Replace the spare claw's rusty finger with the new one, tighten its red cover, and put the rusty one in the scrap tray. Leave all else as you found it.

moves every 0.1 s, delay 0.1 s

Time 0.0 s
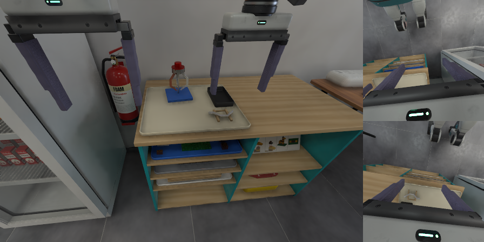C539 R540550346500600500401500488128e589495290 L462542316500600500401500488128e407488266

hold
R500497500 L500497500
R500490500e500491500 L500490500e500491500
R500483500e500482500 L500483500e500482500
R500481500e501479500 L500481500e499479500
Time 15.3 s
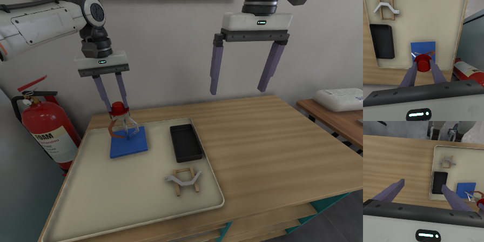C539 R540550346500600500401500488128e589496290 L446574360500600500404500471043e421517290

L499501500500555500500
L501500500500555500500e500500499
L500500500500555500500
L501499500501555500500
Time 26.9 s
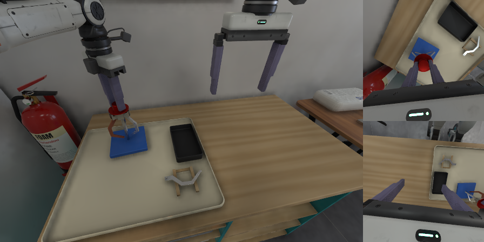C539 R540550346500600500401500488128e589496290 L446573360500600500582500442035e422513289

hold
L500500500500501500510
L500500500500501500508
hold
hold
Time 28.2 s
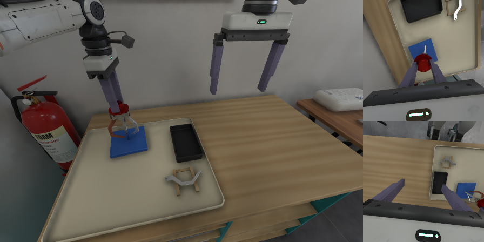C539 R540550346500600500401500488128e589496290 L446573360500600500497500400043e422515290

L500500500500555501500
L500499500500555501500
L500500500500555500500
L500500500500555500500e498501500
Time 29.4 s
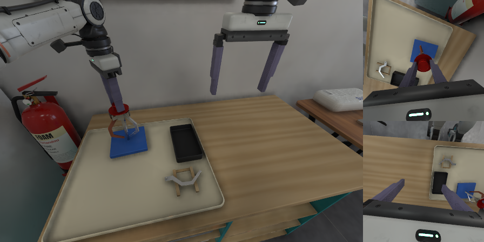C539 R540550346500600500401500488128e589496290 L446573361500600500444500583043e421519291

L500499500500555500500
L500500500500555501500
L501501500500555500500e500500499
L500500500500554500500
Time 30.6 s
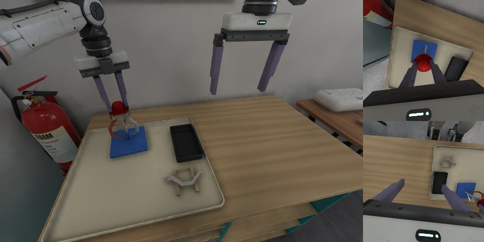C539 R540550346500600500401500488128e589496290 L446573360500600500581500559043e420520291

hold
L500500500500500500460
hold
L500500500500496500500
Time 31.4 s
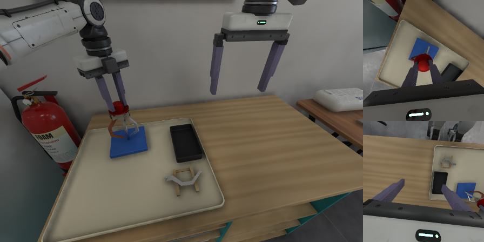C539 R540550346500600500401500488128e589496290 L446573361500600500556500583035e421519291

L499500500499445500500
L499500500499445500500e503498500
L499500500500445500500
L499500500500445500500
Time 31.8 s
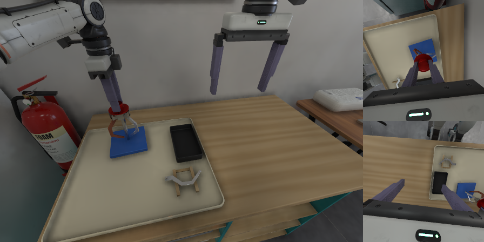C539 R540550346500600500401500488128e589496290 L446573361500600500475500597035e421519291

L499500500499445500500e502496498
L499500500499445500500
L499500500500445500500
L499500500500445500500
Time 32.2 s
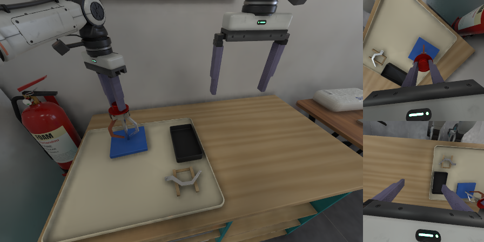C539 R540550346500600500401500488128e589496290 L446573361500600500411500546035e421517290

L499500500500446500500e501496499
L499500500500446500500
L500500500500445500500
L500500500500445500500
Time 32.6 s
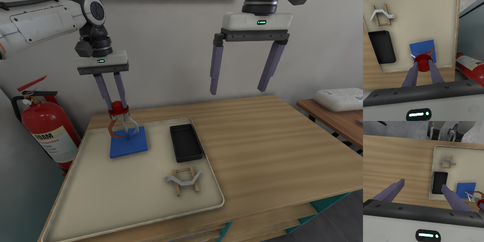C539 R540550346500600500401500488128e589496290 L446573361500600500406500465035e421516290

L500500500500445500500e501496499
L499500500500445500500
L499500500500445499500
L499500500500445499500e501496499
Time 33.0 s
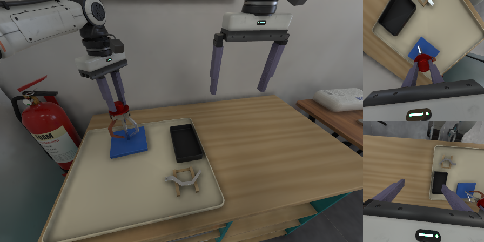C539 R540550346500600500401500488128e589496290 L446573361500600500464500407035e422516290

L500500500500445500500
L500500500500445501500
L500500500500445500500
L499500500500449500500e501495499
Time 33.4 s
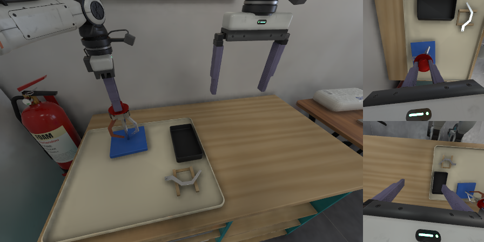C539 R540550346500600500401500488128e589496290 L446573361500600500546500411035e422514290

L499500500500469500500
L499500500500490500500
hold
hold
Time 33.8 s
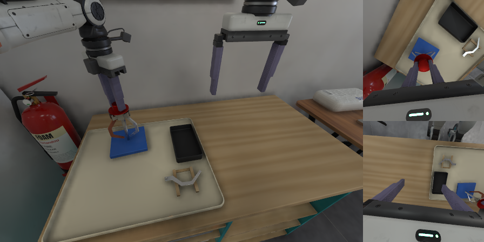C539 R540550346500600500401500488128e589496290 L446573361500600500582500443035e422513289

L500500500500500500510
L500500500500500500508
hold
hold
L500500500500512500500
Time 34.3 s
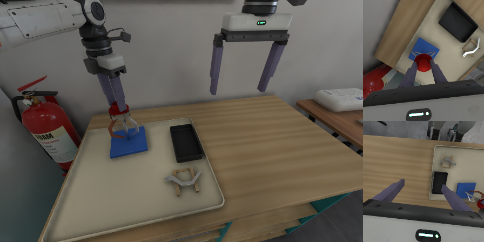C539 R540550346500600500401500488128e589496290 L446573361500600500582500443045e422513289

L500500500500535500500
L500500500500550500500
L500500500500554500500e501502502
L500500500500555500500
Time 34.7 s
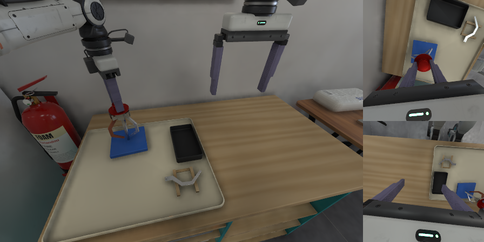C539 R540550346500600500401500488128e589496290 L446573361500600500549500413043e422514290

L500499500500555500500
L500500500500555500500
L500501500500555500500e500501500
L500500499500554501500
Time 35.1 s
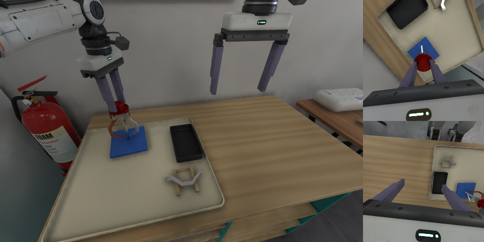C539 R540550346500600500401500488128e589496290 L446573361501600500467500406043e421516290

L500499500500554501500
L500500500500555500500
L500501500500555500500e499501500
L500500500500555500500
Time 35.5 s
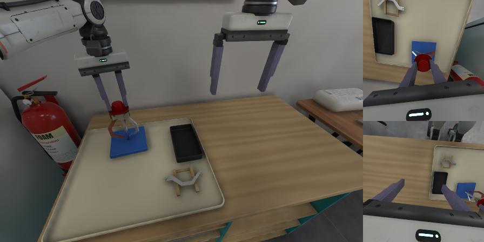C539 R540550346500600500401500488128e589496290 L446573361500600500408500461043e421517290

L501499500500555500500
L500501500500555500500
L499501500500554500500e500500500
L500500500500554500500
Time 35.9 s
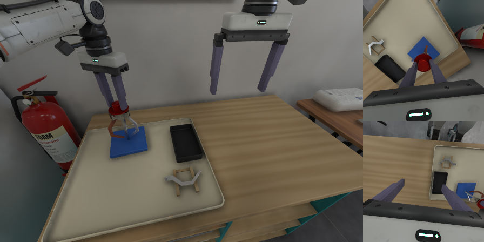C539 R540550346500600500401500488128e589496290 L446573360500600500410500543043e421518291

L501499500501555500500
L500500500500555500500
L499500500500555501500e501500500
L500500500501555500500
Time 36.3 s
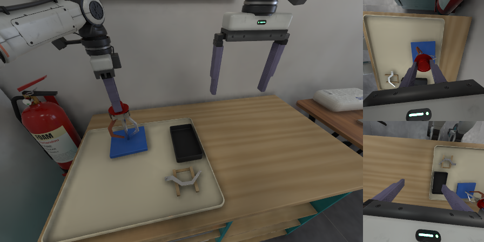C539 R540550346500600500401500488128e589496290 L446573360500600500482500598043e421519291

L500500500501555500500
L500501500500554500500
L500500500500554500500e501500501
L500499500500542500500
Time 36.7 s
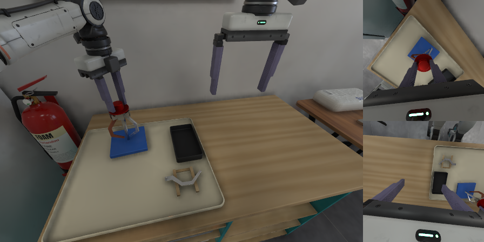C539 R540550346500600500401500488128e589496290 L446573360500600500553500585043e421520291

L500499500500520500500
L500501500500505500500
hold
hold
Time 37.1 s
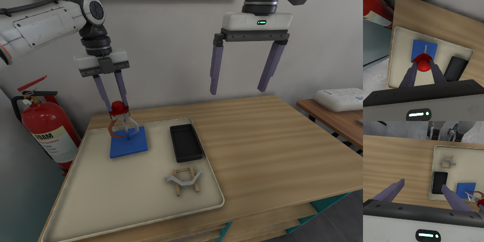C539 R540550346500600500401500488128e589496290 L446573360500600500581500558043e421520291

L500499500500500500460
L500499500500500500460
L500500500500500500460
hold
L500500500500500501464
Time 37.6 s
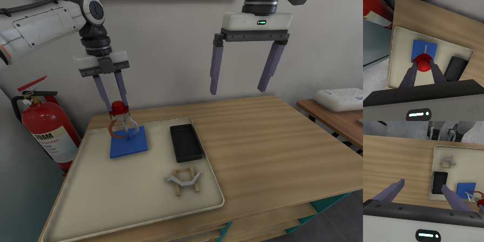C539 R540550346500600500401500488128e589496290 L446573360501600500581500558036e421520291

hold
L500500500500487500500
L499500500500465500500
L499500500500450500500e500496499
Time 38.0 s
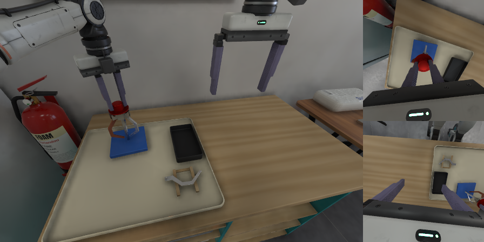C539 R540550346500600500401500488128e589496290 L446573361500600500576500565035e421520291

L499500500500446500500
L500500500500445500500
L500500500499445500500
L499500500499445500500e503498500
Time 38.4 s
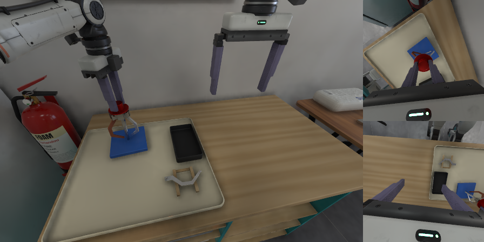C539 R540550346500600500401500488128e589496290 L446573361500600500507500600035e421519291

L499500500500445500500
L499500500500445500500
L499500500500445500500e501496499
L500500500500445500500
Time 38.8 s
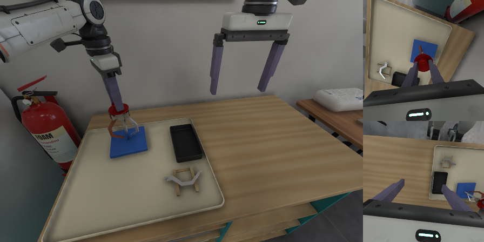C539 R540550346500600500401500488128e589496290 L446573361500600500430500572035e421518291

L500500500499445500500
L499500500499446500500
L499500500500446500500e500496499
L499500500500445500500
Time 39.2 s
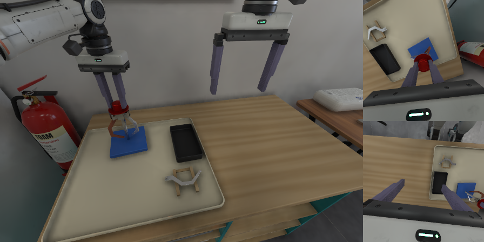C539 R540550346500600500401500488128e589496290 L446572361500600500400500496035e422517291

L500500500500445500500
L500500500500445500500e500496498
L500500500500445500500
L500500500500445500500
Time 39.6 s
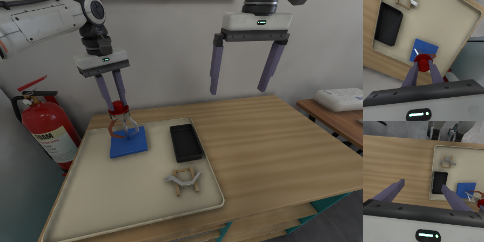C539 R540550346500600500401500488128e589496290 L446573361500600500437500423035e422516290

L500500500500445500500
L500500500500445500500e501495498
L500500500500445500500
L500500500500446500500
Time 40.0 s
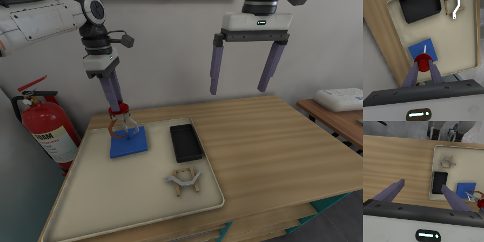C539 R540550346500600500401500488128e589496290 L446572361500600500526500403035e422514290

L500499500500446500500
L500498500500458500500e502495499
L500497500500480500500
hold
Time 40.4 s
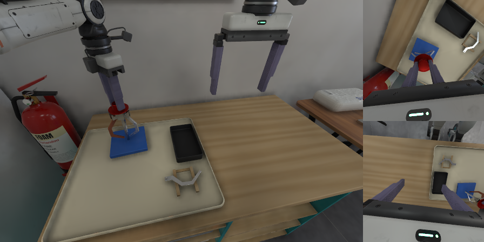C539 R540550346500600500401500488128e589496290 L446572361500600500581500442035e423513289

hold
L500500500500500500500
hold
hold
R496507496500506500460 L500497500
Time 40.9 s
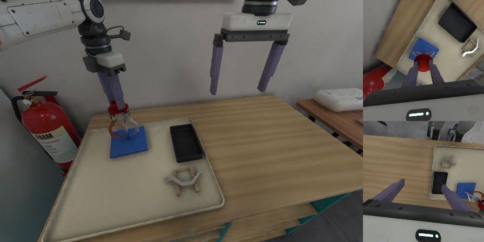C539 R540550346500600500401500488128e589496290 L446572361500600500582500443035e423513289

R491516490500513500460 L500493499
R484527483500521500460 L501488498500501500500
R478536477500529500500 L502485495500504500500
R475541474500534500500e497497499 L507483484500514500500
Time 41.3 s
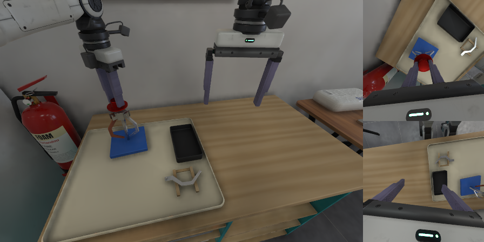C539 R534559340500600500401500514121e590496290 L446568360500600500581500442035e423512289

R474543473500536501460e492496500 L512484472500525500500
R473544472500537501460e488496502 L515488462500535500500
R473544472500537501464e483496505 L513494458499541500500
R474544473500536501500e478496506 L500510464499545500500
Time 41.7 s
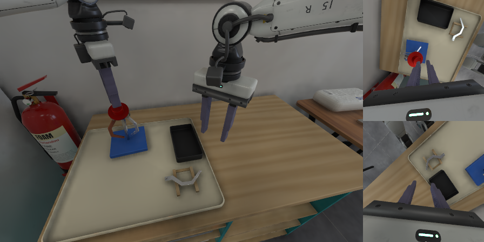C539 R521581326501600500427500569033e584494291 L452562344499600501542501409000e411504281

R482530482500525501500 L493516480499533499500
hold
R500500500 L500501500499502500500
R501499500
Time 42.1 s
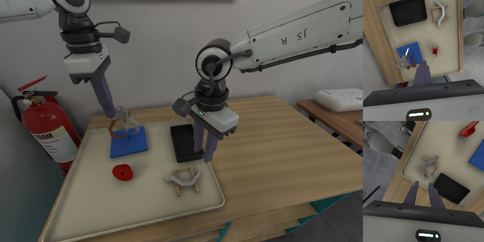C539 R516589322500600501444500583034e579493292 L450566339500600501514501401000e405507279

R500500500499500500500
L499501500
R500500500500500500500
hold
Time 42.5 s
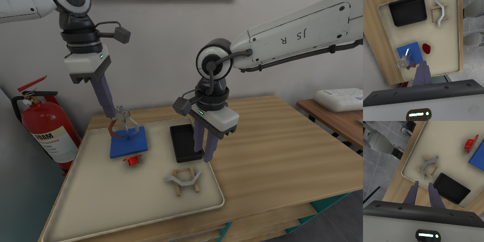C539 R516589322500600500444500583034e580493292 L450566339500600500514500401000e405507279

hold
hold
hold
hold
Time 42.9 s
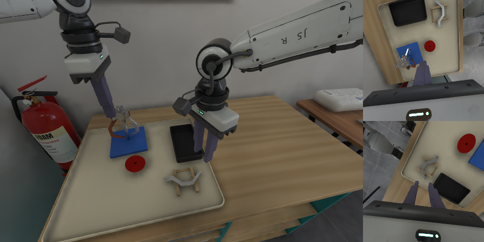C539 R516589322500600500444500583034e580493292 L450566339500600500514500401000e405507279

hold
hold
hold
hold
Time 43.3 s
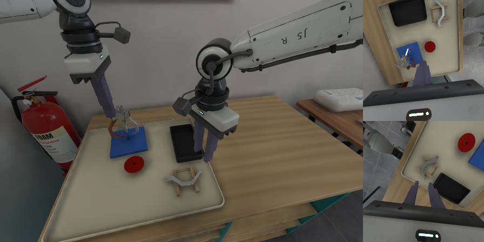C539 R516589322500600500444500583034e580493292 L450566339500600500514500401000e405507279

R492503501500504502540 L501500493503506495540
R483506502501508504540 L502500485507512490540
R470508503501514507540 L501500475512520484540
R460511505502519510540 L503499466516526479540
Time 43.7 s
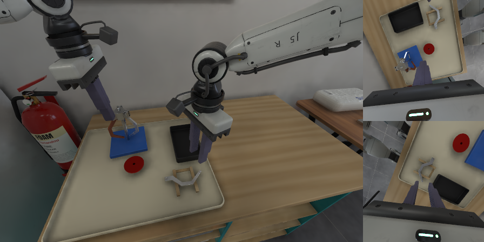C539 R511591322496600501452497588034e578494293 L451566335511599507501507400000e398508275

R452514506501522511540e475502507 L504498460522530477540
R448515506500524513532e471503506 L504497456527531477540
R448514506499525514500 L504496456530529479521
R451514506498524514500 L504495458531526481500
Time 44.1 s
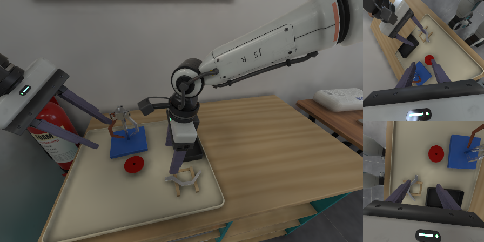C539 R490597325479598506486491599088e567495296 L452565317550582528468547418057e371524248

R455512506498521513500 L502495461531522484500
R461511505498518511500 L501495465529517486500
R466509505498516510500 L501495468527514488500
R472507504498512509500 L500496474523511491500e510519449
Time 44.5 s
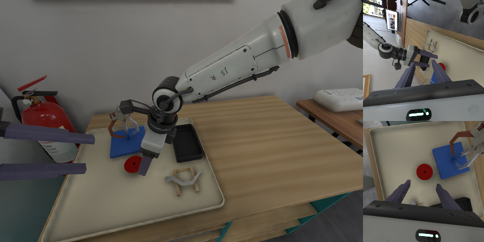C539 R471602327465593511519495598088e555499298 L453563300576551540464585461056e364539213

R479506503498509507500 L500497481518507493500e510520464
R488503502499505504500 L501497489511504496500e507512482
R496501501500502502500 L500499496504502499500
L500501499
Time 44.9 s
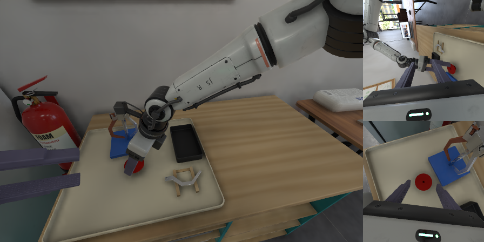C539 R463604328459590513530500595088e549501299 L453562293584534543470594485056e368547195

hold
hold
R499502500
R498505500
R496510501
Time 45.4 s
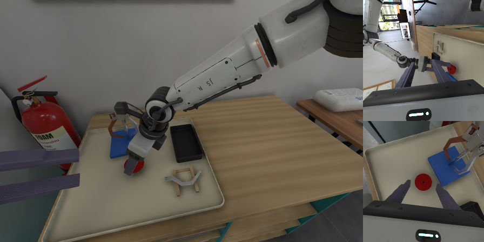C539 R463605329458590513530500595088e549501299 L453562293584534543469594485056e368547195

R494514502
R493516502
R493516502
R494512502
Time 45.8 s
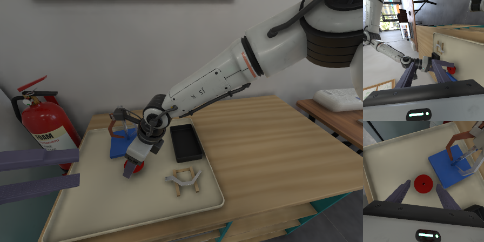C539 R460610329458590513530500595088e545504300 L453562293584534543469594485056e368547195

R495508501
R498504501
hold
R500500500
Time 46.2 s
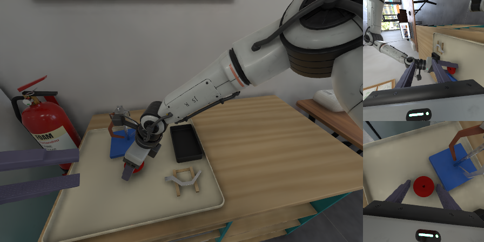C539 R458614330458590513530500595088e542507301 L453562293584534543469594485056e368547195

hold
R500500500500500500460
R500500500500500500460
R500500500500500500460
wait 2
R500500500500500500460
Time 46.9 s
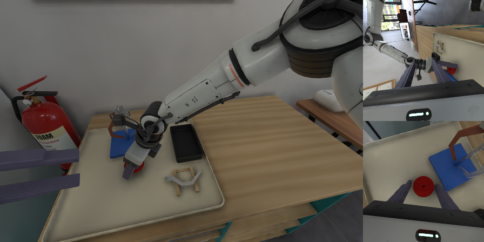C539 R458614330458590513530500595070e542507301 L453562293584534543469594485056e368547195

R500500500500500500490
R500497500500500500490
R500494500500500500490
R500487499499501501500 L500501500
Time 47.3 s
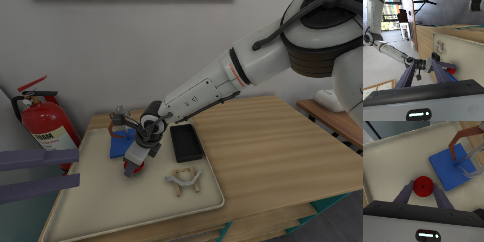C539 R458614330458590513530500595064e542507301 L453562293584534543469594485056e368547195

R500482498497503502500
R501478494489511507500 L500500500
R501478488480521512500
R501477483472527516500
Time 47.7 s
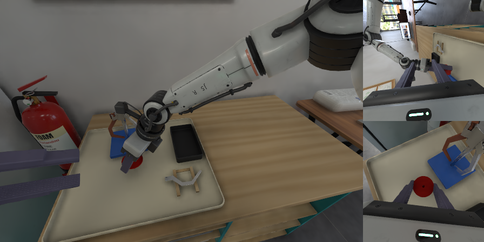C539 R459604327451587507546519587064e552505302 L453562293584534543470594485056e368547195

R501477480466530517500
R502477480462530515500
R502476481460528514500
R503475480458526512500
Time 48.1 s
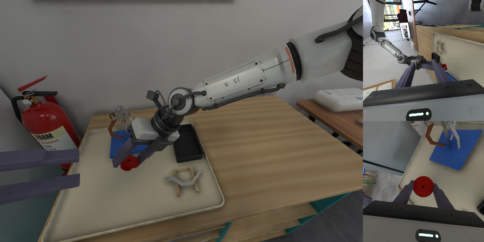C539 R459595319433574491564564542064e566510304 L453562293584534543470594485056e368547195

R504475480456523509500
R503475480454520507500
R503475480453518506500e522523500
R504475480452515504500e518519499
